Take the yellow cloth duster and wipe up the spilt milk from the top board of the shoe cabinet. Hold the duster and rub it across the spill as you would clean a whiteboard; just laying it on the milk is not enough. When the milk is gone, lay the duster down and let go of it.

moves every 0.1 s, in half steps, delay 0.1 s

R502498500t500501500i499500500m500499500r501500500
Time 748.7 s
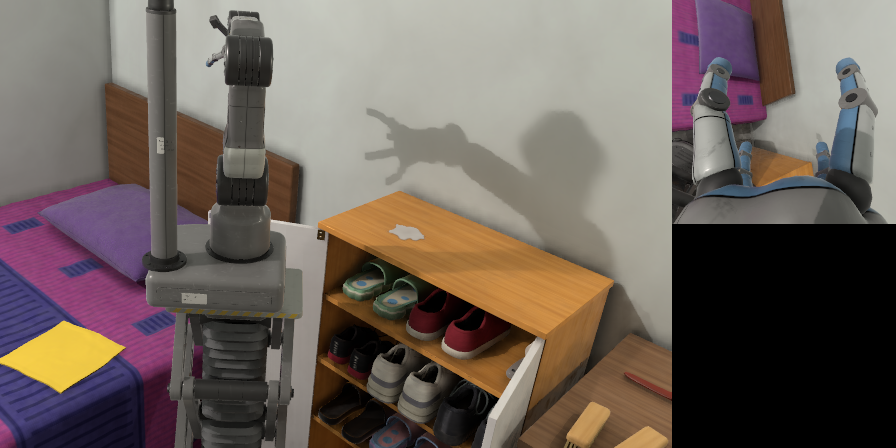C526 R447613695488557581599500515126t500427623i572500623m500572623r428500623e465582581

R492506499498496498500t500512500i488500500m500488500r512500500
R476520501493490495500
R460534501491482491500t500510499i490500499m500490499r510500499
R448544502489476489500t500507499i490500499m500490499r510500499
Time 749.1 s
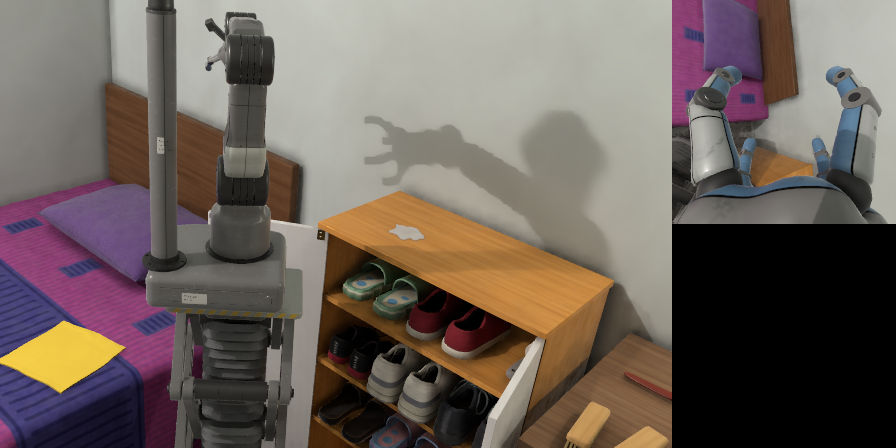C526 R444616695485560579598498520109t500438624i561500624m500561624r439500624e466582582

R437554499484472486500t500506500i496500500m500496500r504500500
R429560498484470484500t500505500i495500500m500495500r505500500
R427566494484468484500t500498501i493500500m500493500r507500500
R427570492484466484500t500509501i476500498m500476498r524500498
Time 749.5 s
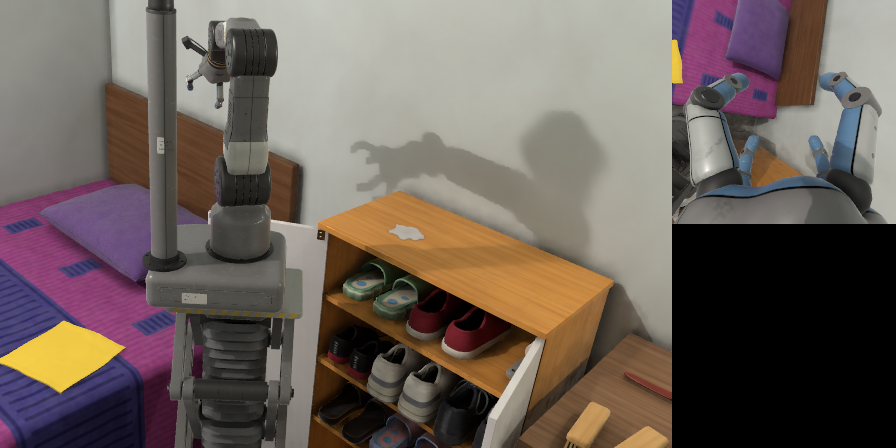C526 R429628695478570568591490540096t500445623i554500623m500554623r446500623e465580590

R428570490484468484500t500502500i499500500m500499500r501500500
R428572488484468484500i506500500m500506500r494500500
R430574486486466483500
R430576484486466483500
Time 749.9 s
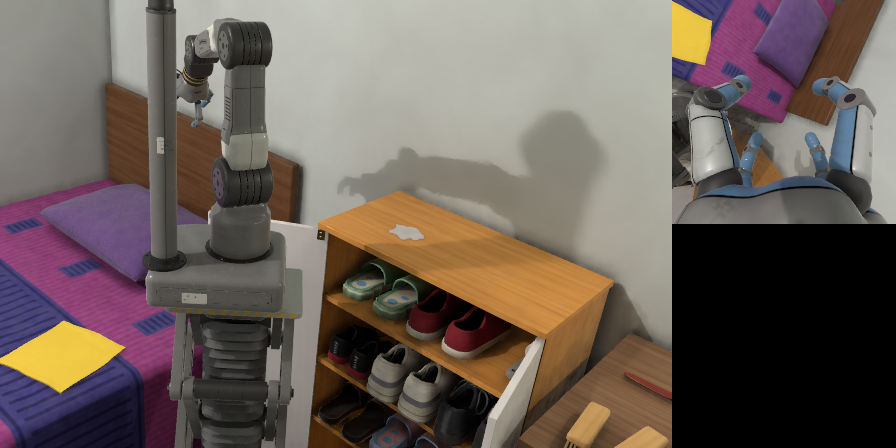C526 R413645692473580553577485562088t500447624i549500623m500549623r451500623e461580602

R431580482486466483500
R431582480488468485500
R433582477490468485500
R435582477490468487500
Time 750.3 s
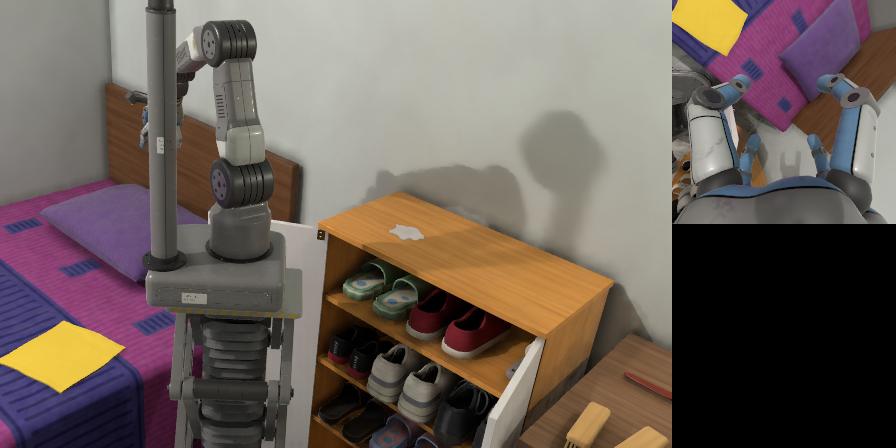C526 R398663688473588539558483580092t500447623i552500623m500552623r448500623e452582614

R437586477490468487500
R439586477492470487500
R441588474495470489500
R443588472495472491500
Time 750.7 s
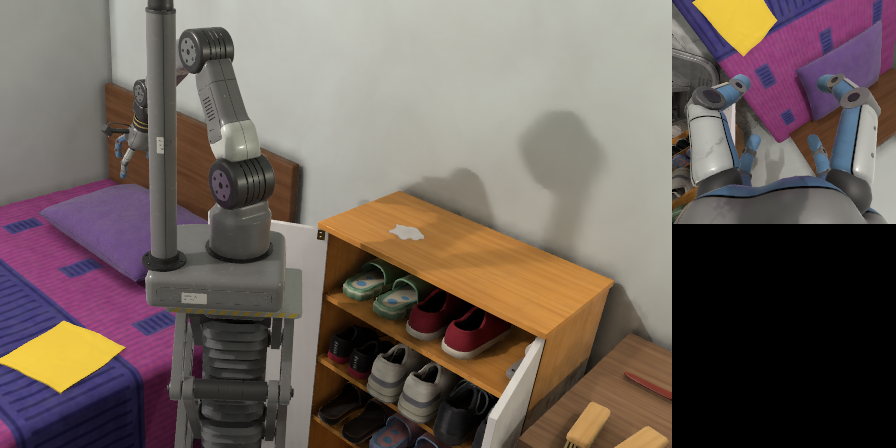C526 R384682683475593527536483592092t500447623i552500623m500552623r448500623e439589625

R445588472495472491500
R445590472497472492500
R445592474499474494500
R446592472500474496500
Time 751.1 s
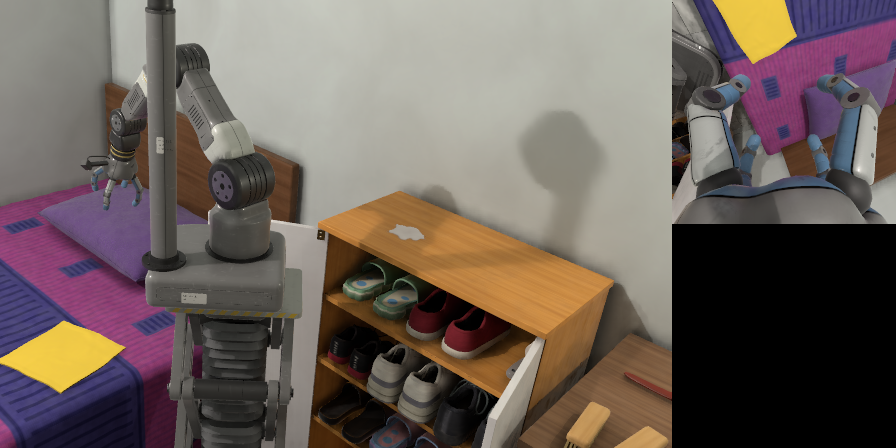C526 R372702677478596519515484598092t500447623i552500623m500552623r448500623e426600632

R450594471502474498500
R453592473502476498500
R453594473504476500500
R453596473504478502500
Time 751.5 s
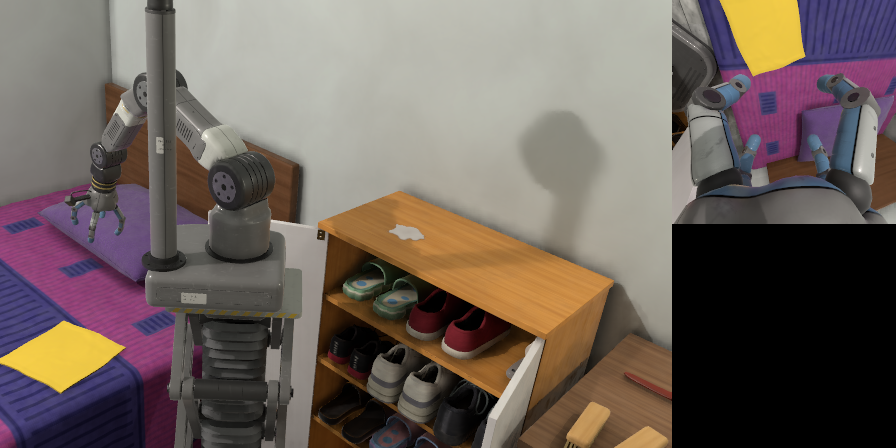C526 R361723671478596516496483598092t500447623i552500623m500552623r448500623e414615635

R455596473504480504500
R457596473507480505500
R459592474507482507500
R463586476507484509500
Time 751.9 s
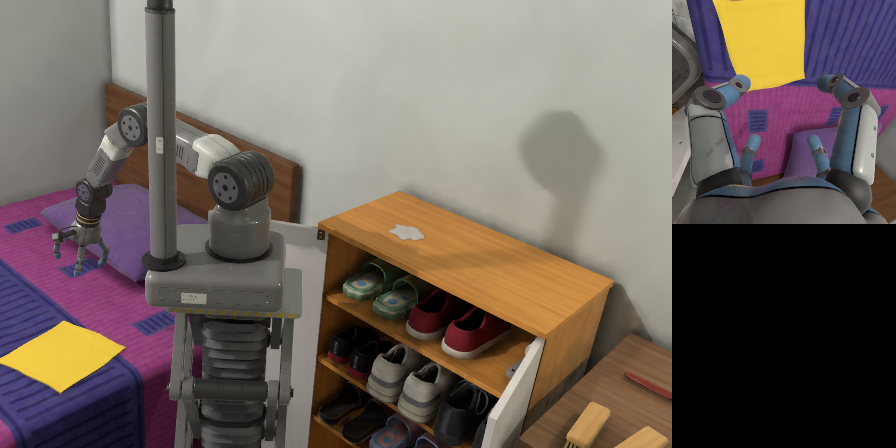C526 R351745665474595516481479596092t500447623i552500623m500552623r448500623e405635634

R472570481507488509500
R478554486507492507500
R487532491505496506500
R495512494
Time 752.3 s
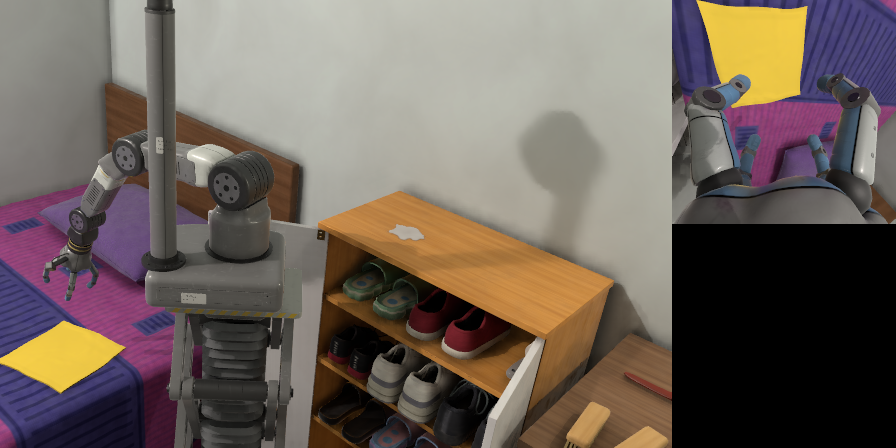C526 R345759661468593517475474593092t500447623i552500623m500552623r448500623e402651632

hold
R502496500
hold
R502500500
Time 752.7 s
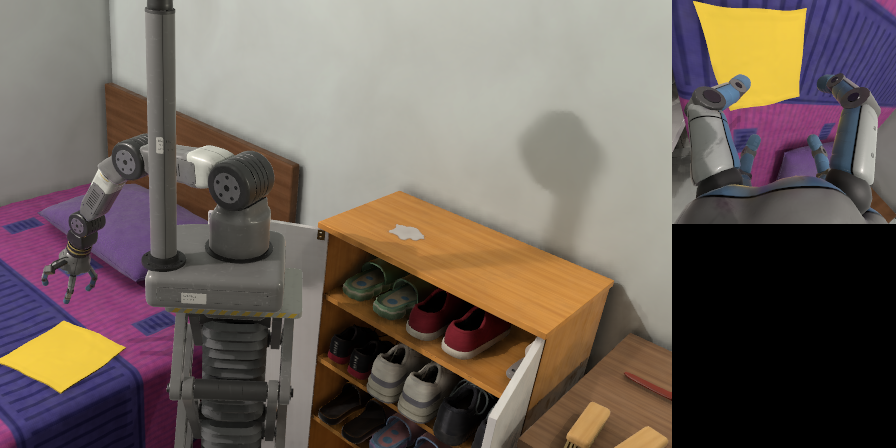C526 R344760661467593518475473593092t500447623i552500623m500552623r448500623e402653631

R502508500e500514500
R502520500e500526500
R502532498e500536500
R502542498e500546500
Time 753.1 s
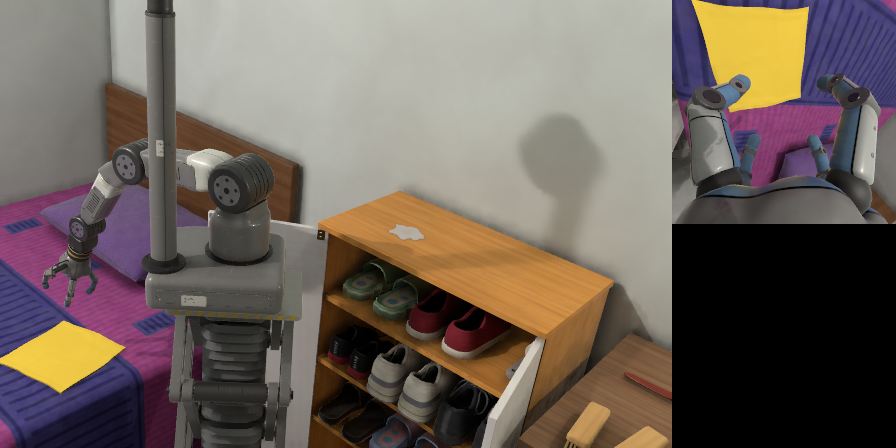C526 R344764661467593518475473593092t500447623i552500623m500552623r448500623e402656631

R502546498e500552500
R500534500e500540500
R502532500e500536500
R502538500e500542500
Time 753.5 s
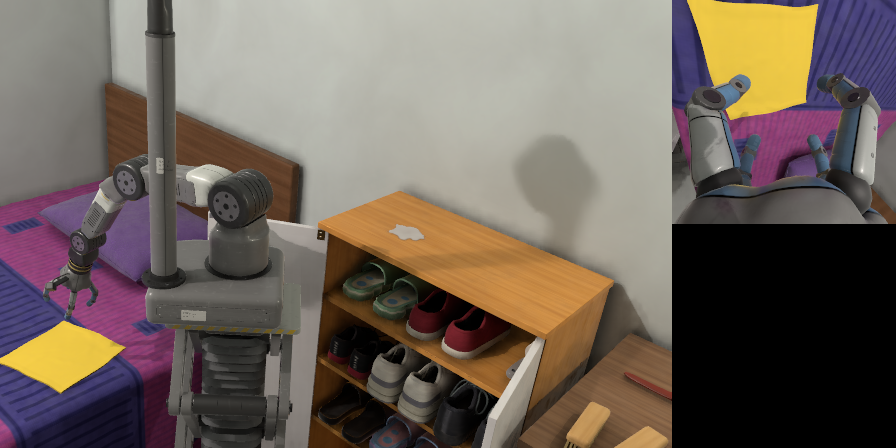C526 R344773661467593518475473593092t500447623i552500623m500552623r448500623e402666631

R502542500e500546500
R502540498e500544500
R502536498e500540500
R500536500e500540500
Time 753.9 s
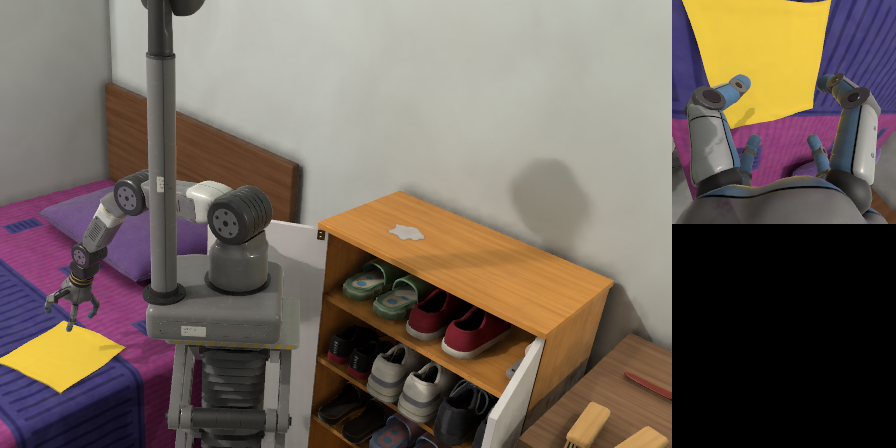C526 R344783661467593518475473593092t500447623i552500623m500552623r448500623e402675631

R502538500e500544500
R502536498e500540500
R502534498e500538500
R502536498e500540500
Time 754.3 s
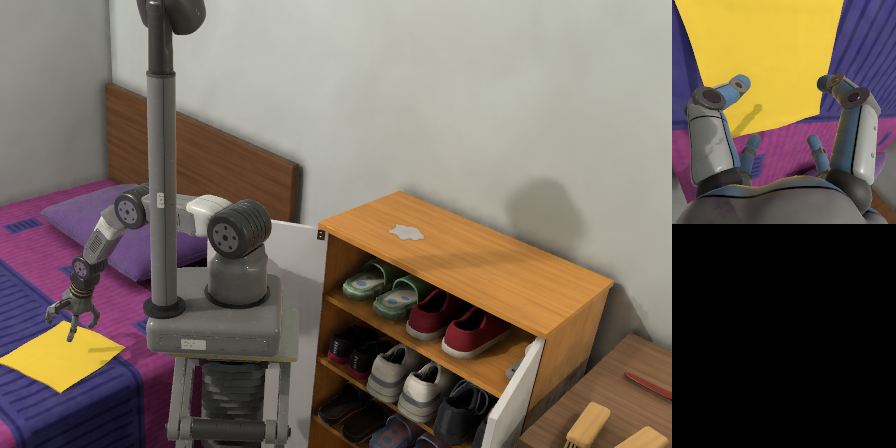C526 R344791661467593518475473593092t500447623i552500623m500552623r448500623e402683631

R502536500e500542502
R502534500e500538500
R502536500e500540500
R500538500e500544500
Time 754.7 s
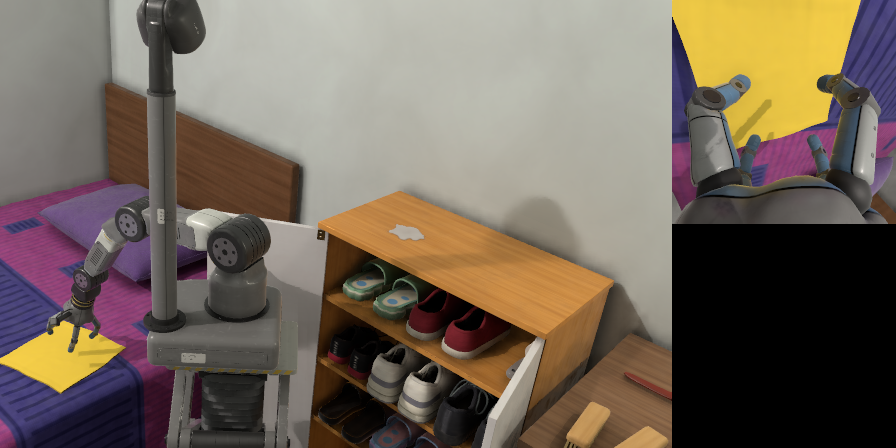C526 R344800661467593518475473593092t500447623i552500623m500552623r448500623e402692631

R500534500e500538500
R502522498e500524500
R502510498e500512500
hold
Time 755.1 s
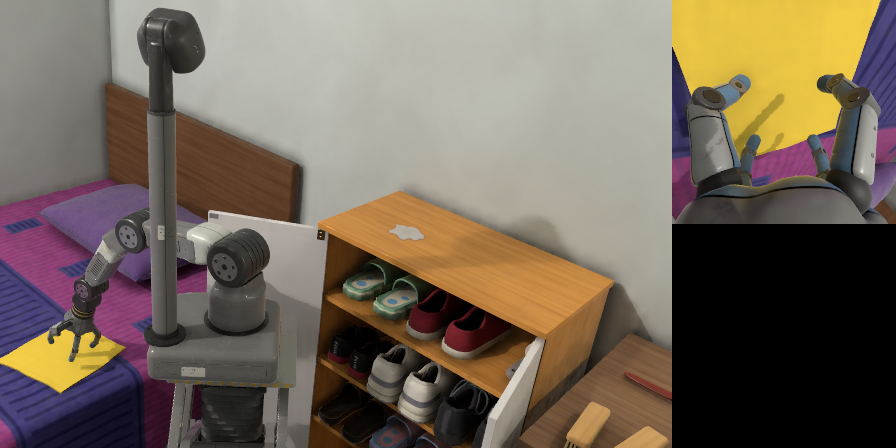C526 R344806661467593518475473593092t500447623i552500623m500552623r448500623e402699631

hold
hold
hold
hold
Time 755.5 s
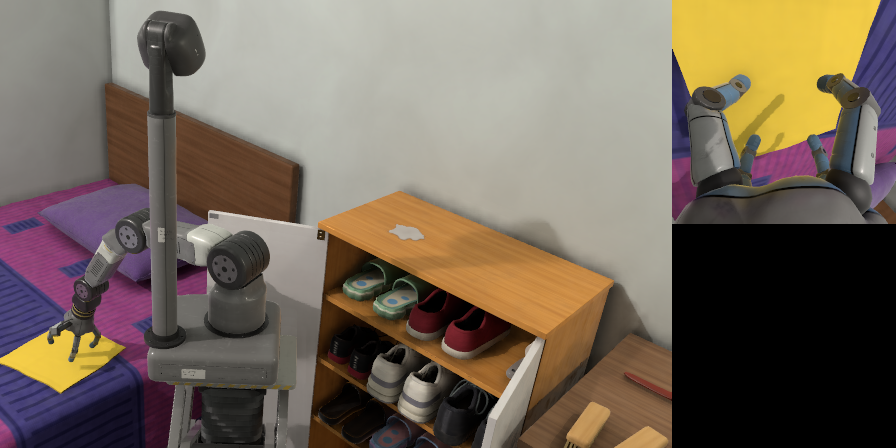C526 R344806661467593518475473593092t500447623i552500623m500552623r448500623e401699631

R502502500
R502506500
R502508500
R502510498
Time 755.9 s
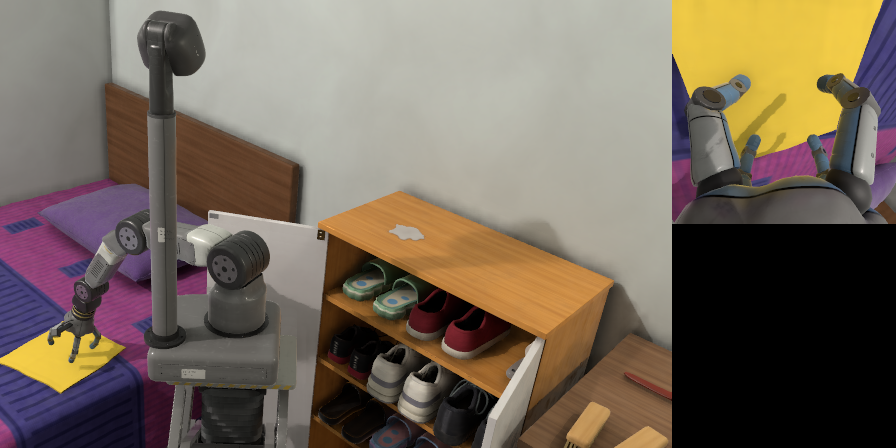C526 R344807661467593518475473593092t500447623i552500623m500552623r448500623e402700631

R502510498
R502510500
R502510500
R502510500
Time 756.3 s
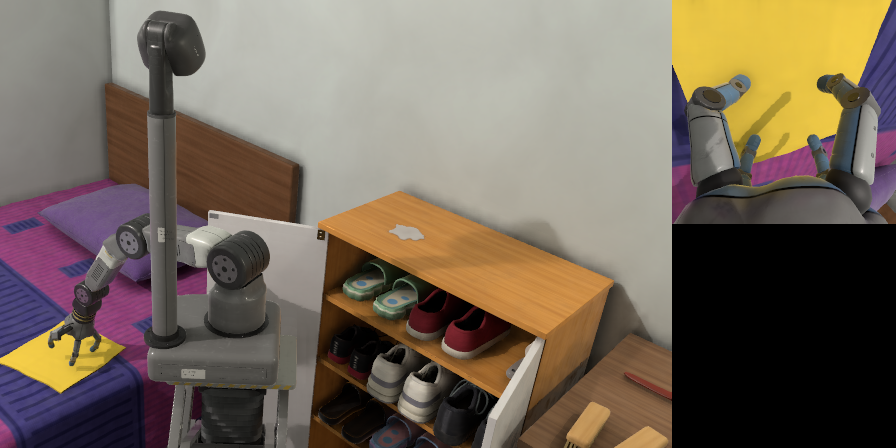C526 R344810661467593518475473593092t500447623i552500623m500552623r448500623e402703631

R500508498
R500508498
R502510498
R502510500
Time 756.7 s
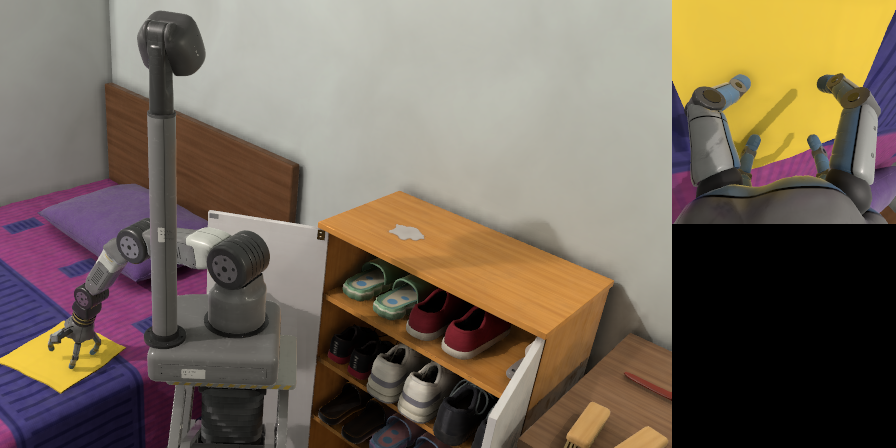C526 R344813661467593518475473593092t500447623i552500623m500552623r448500623e402706631

R502508500
R502510500
R502496500
R502496500
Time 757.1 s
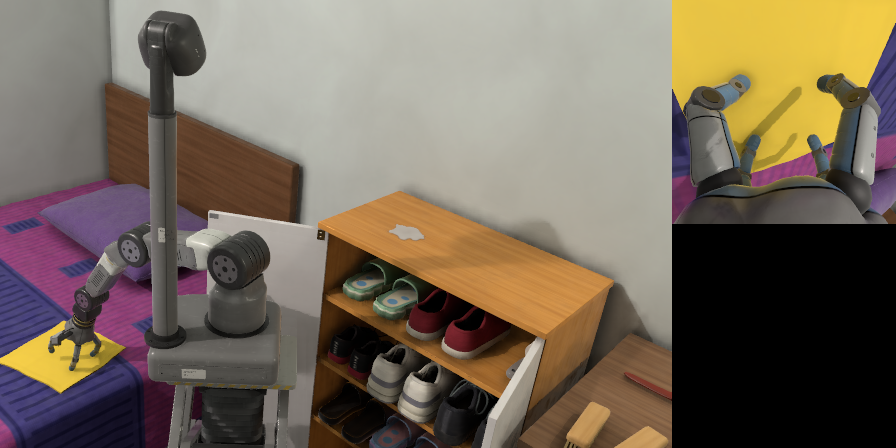C526 R344814661467593517475474593092t500447623i552500623m500552623r447500623e402708631

hold
hold
hold
Rt500501500
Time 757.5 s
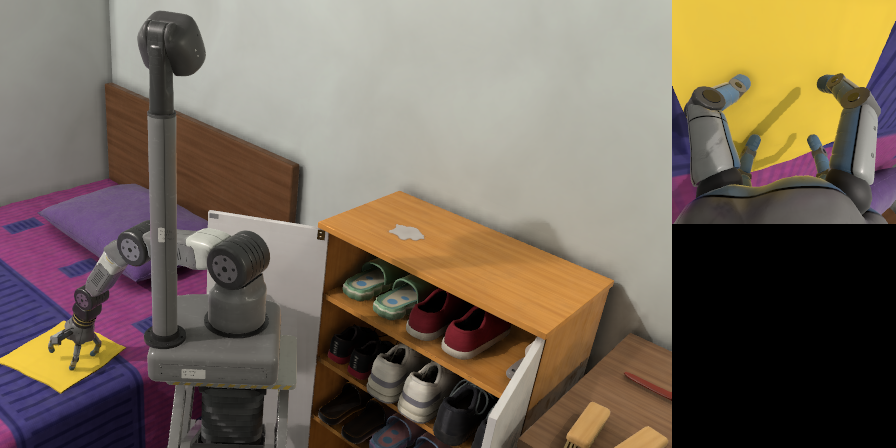C526 R344813661467593517475474593092t500447623i552500623m500552623r447500623e402707631

R502500500t500510500i491500500m500491500r509500500
R502504500t500513500i488500500m500488500r512500500
R502506500i488500500m500488500r512500500
Ri488500500m500488500r512500500
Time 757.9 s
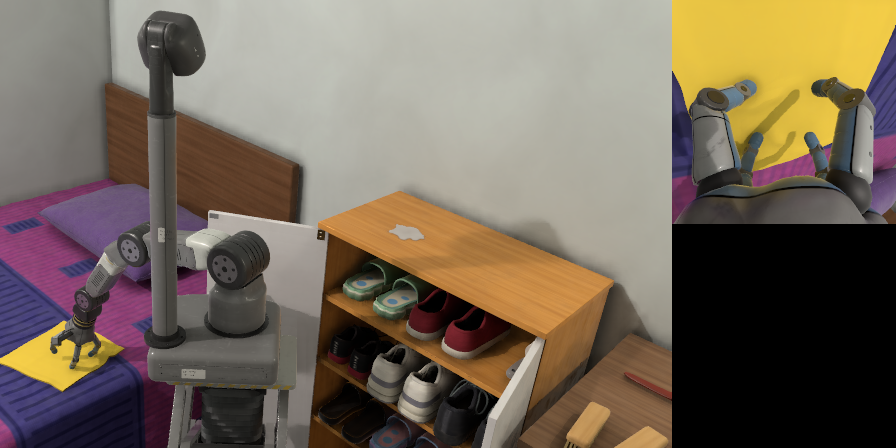C526 R344814661467593517475474593075t500455623i544500623m500544623r455500623e402708631

Rt500511500i488500500m500488500r512500500
R500502502t500511500i488500500m500488500r512500500
R500504502t500512500i488500500m500488500r512500500
Rt500512500i488500500m500488500r512500500
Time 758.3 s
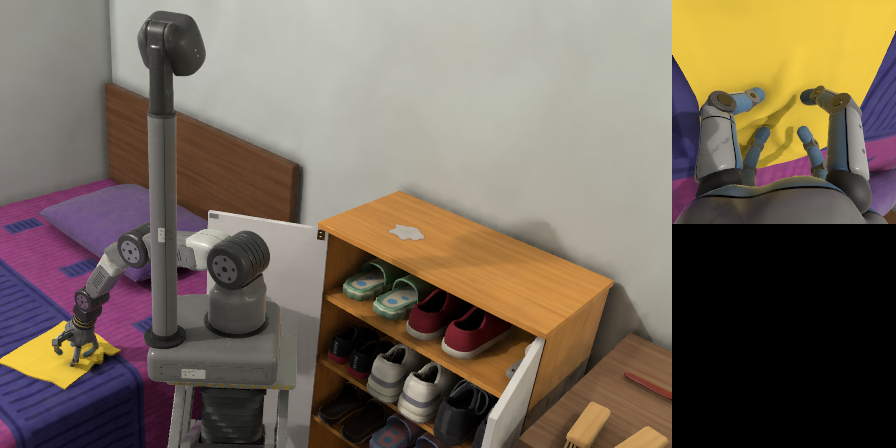C526 R344815661467593517475474593051t500466623i531500623m500531623r468500623e403709631

Rt500512500i488500500m500488500r512500500
R500502500t500513500i487500500m500487500r513500500
R500502500t500513500i488500500m500488500r513500500
R502502500t500511500i494500500m500494500r506500500
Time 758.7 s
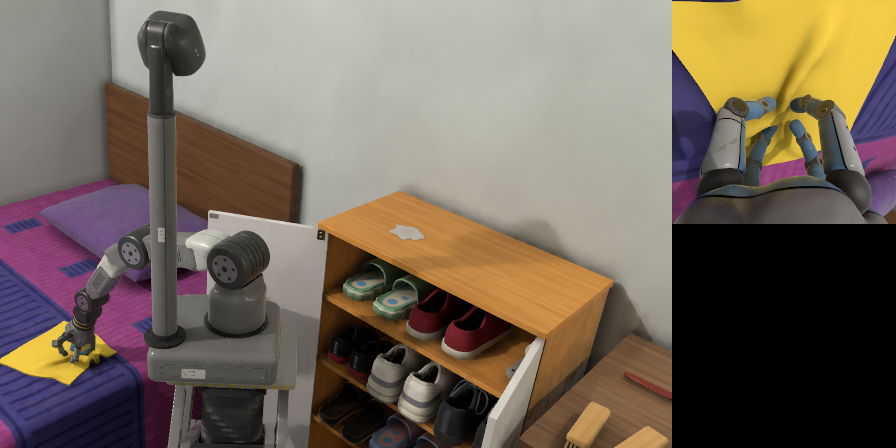C526 R344816661467593517475474593022t500481624i517500624m500517624r481500624e403710631

R502502500t500506499i495500499m500495499r507500499
Rt500508496i488500494m500489494r512500494
Rt500517490i475500485m500476485r525500485
Rt500522486i469500477m500472479r530500478
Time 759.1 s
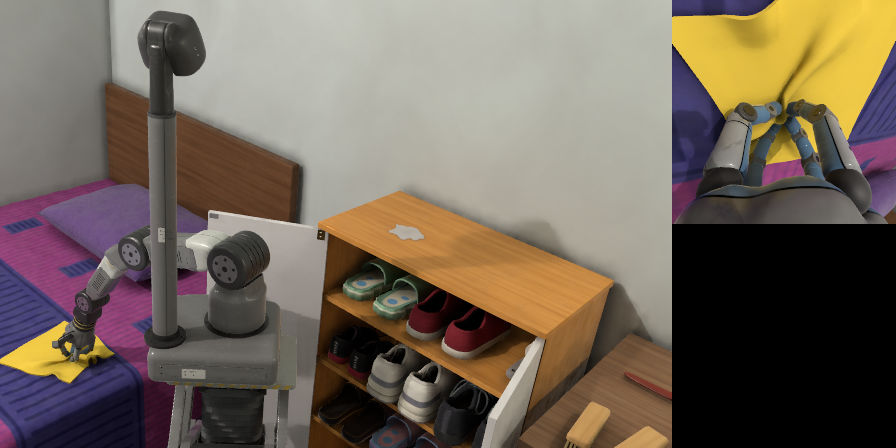C526 R344816661467593518475473593007t500487623i511500623m500508621r488500623e403710631

Rt500520487i473500480m500478483r526500481
Rt500519488i476500483m500481486r523500484
Rt500525483i469500474m500475478r529500476
Rt500526481i467500471m500473475r530500473
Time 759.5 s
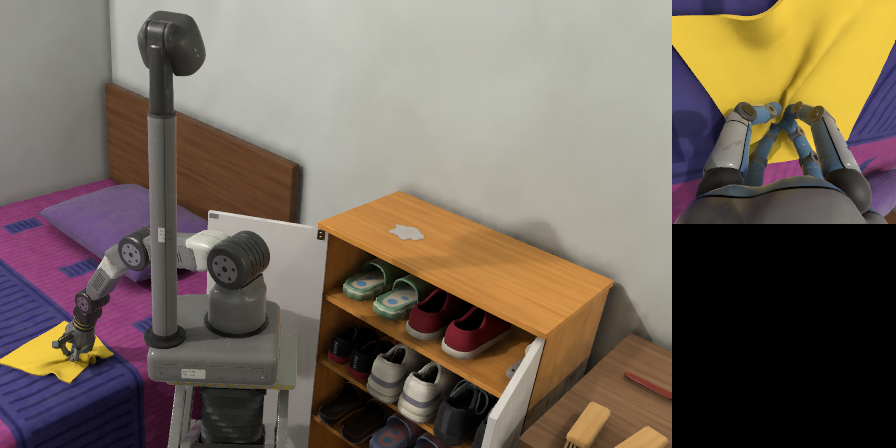C526 R344816661467593518475473593003t500487623i508500622m500503620r492500621e403710631

Rr531500473
Rt500526481m500473475
Ri468500471
hold
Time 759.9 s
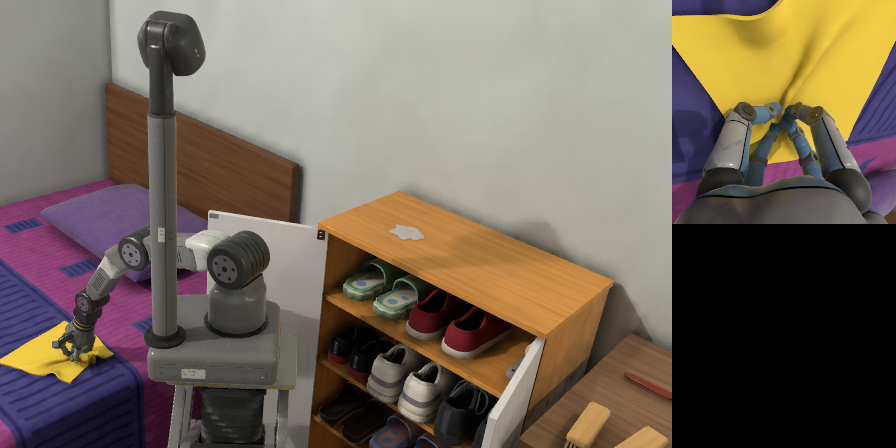C526 R344816661467593518475473593002t500487623i507500622m500503619r493500621e403710631

hold
R500494500
R500484500e500488500
R502468500e500472500
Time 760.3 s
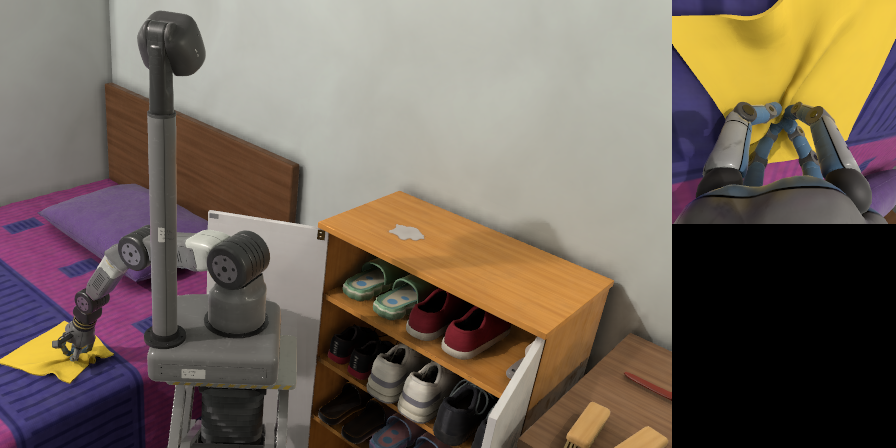C526 R344816661467593518475473593002t500487623i507500622m500503619r493500621e403710631

R502452500e500456500
R502444498e498446500
R502454498e500456500
R502460498e500464500
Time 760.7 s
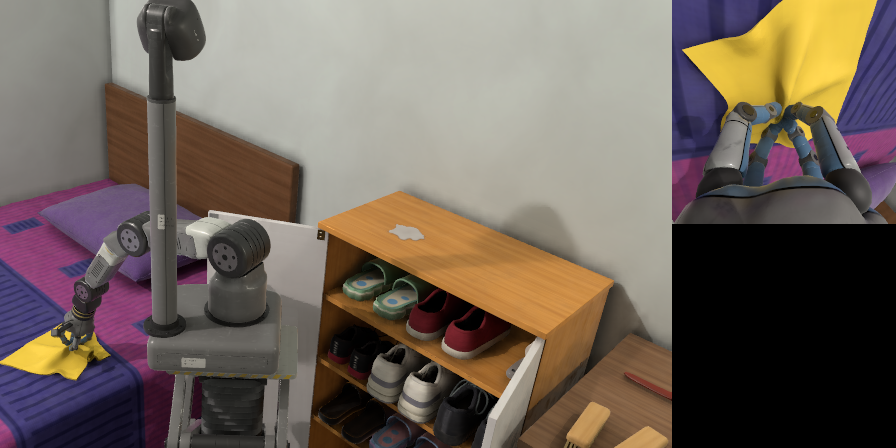C526 R344806661467593518475473593002t500487623i507500622m500503619r493500621e402701631

R502460500e502464500
R502458500e502464500
R502456500e500462500
R500456498e500462500
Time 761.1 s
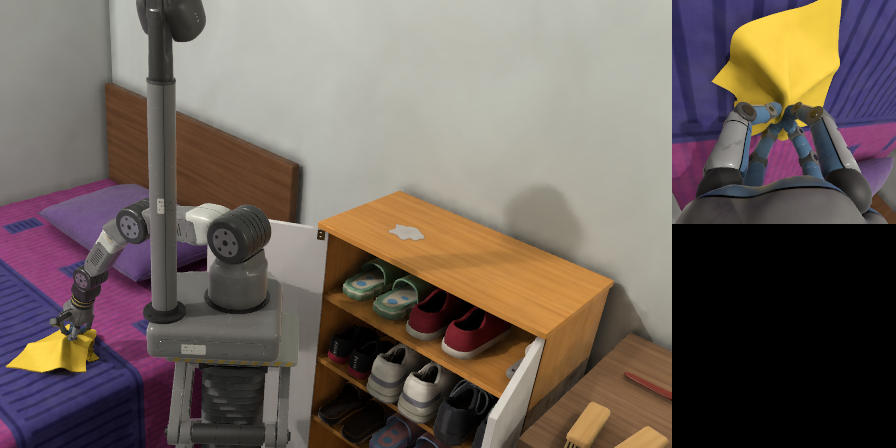C526 R344798661467593518475473593002t500487623i507500622m500503619r493500621e403693631

R502460498e500464500
R502462500e502468500
R502470500e504478500
hold
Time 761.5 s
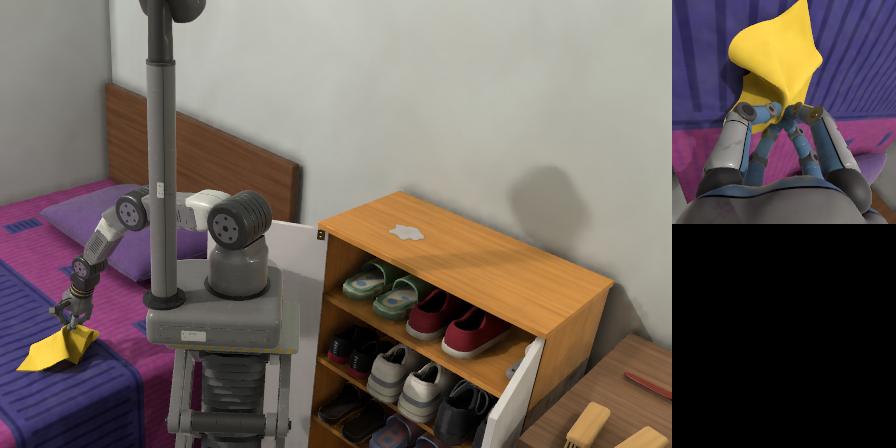C526 R344789661467593518475473593002t500487623i507500622m500503619r493500621e403684631

R502496498
hold
hold
hold
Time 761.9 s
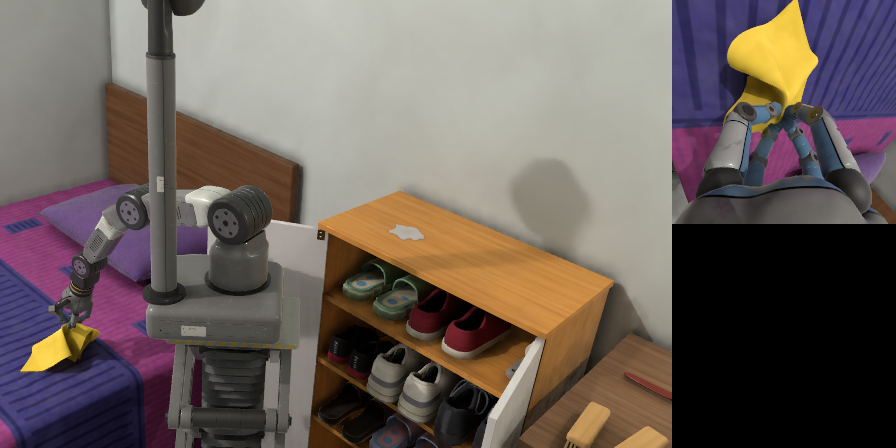C526 R344789661467593518475473593002t500487623i507500622m500503619r493500621e403683631

hold
hold
hold
hold
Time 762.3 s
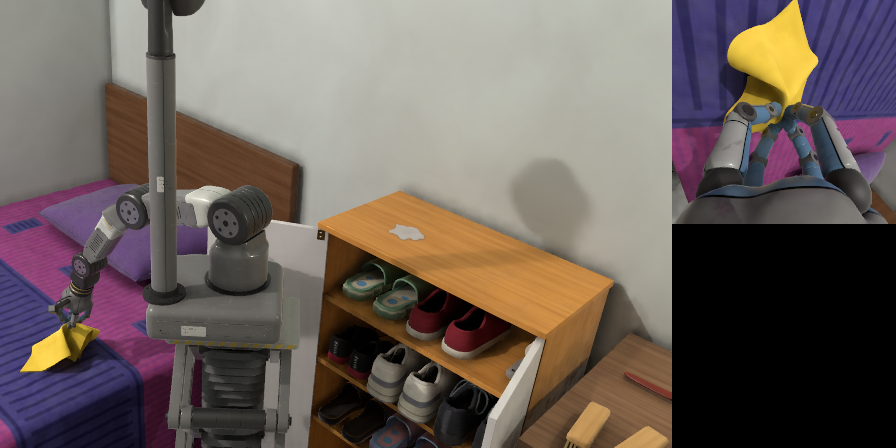C526 R344789661467593518475473593002t500487623i507500622m500503619r493500621e403683631

hold
hold
R511472505500502500500
R519446510500504500500
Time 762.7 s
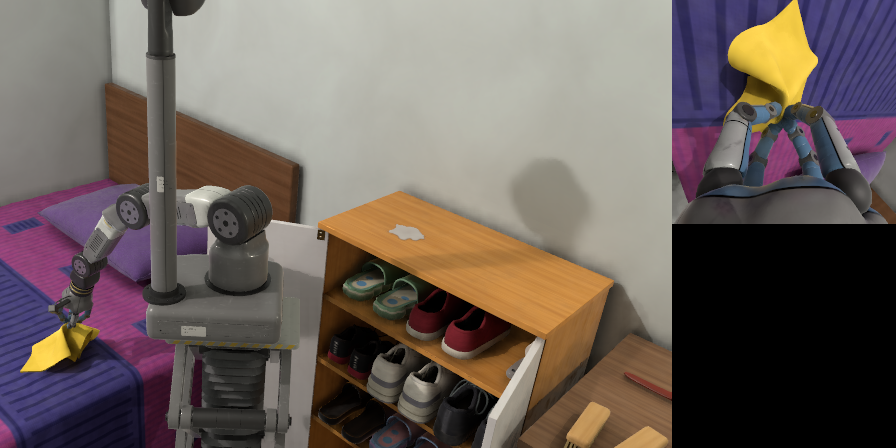C526 R344789661467593518475473593002t500487623i507500622m500503619r493500621e403683631

R528424515500506500500
R534410516500506500500
R536400518498508498500
R538394520498508498500
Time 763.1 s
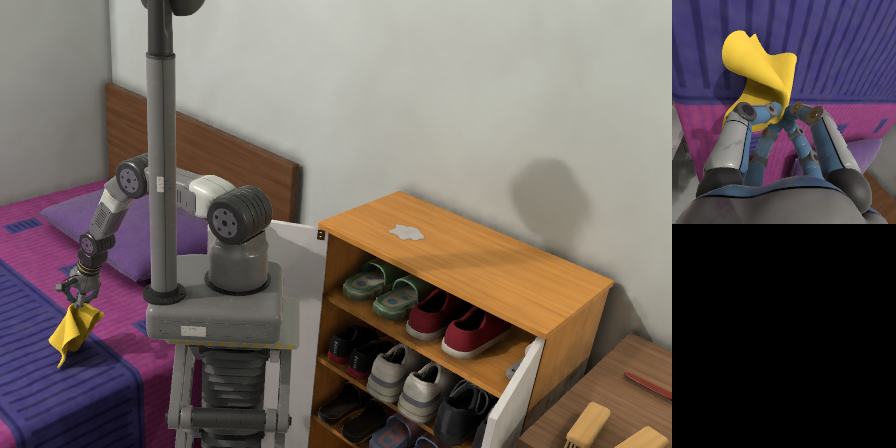C526 R350772665467593519479473594002t500487623i507500622m500503619r493500621e403665634

R538392520500508498500
R538392520500508498500
R540392518498510498500
R540394516498508498500
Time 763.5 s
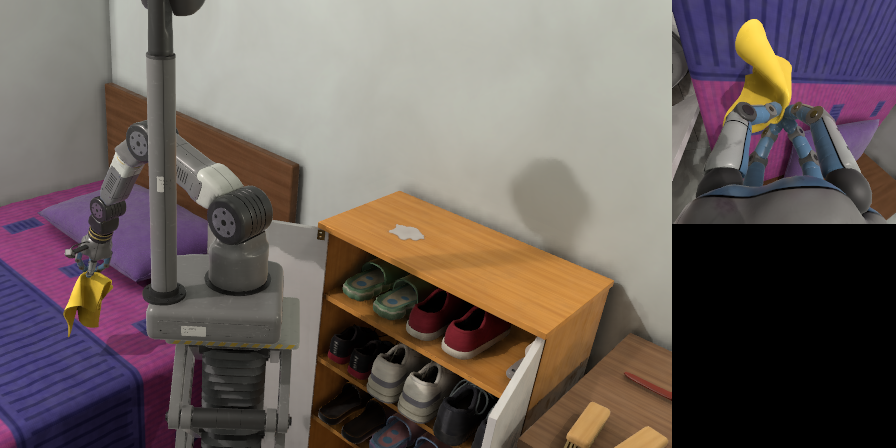C526 R358750669469593520484474595002t500487623i507500622m500503619r493500621e409644635

R540394518500508498500
R540394518500510498500
R542394519500510498500
R544396519498510498500
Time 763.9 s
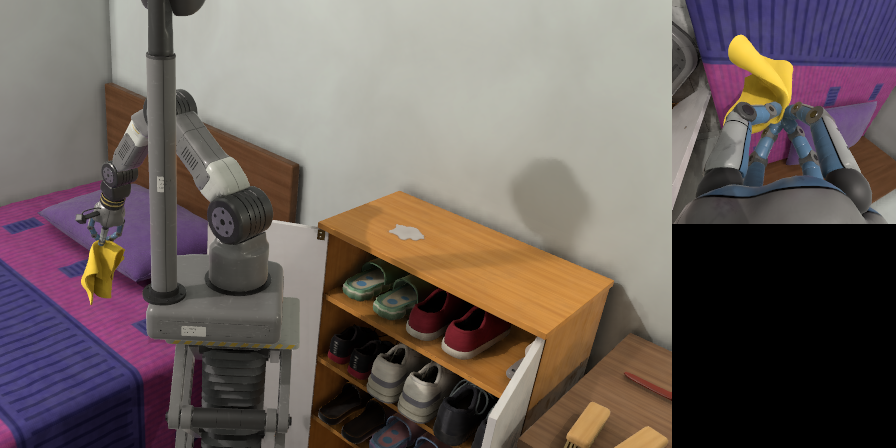C526 R366727673471593522491475596002t500487623i507500622m500503619r493500621e419626632

R547398523498512498500
R549400525500514498500
R551400526500514498500
R555402526498514498500
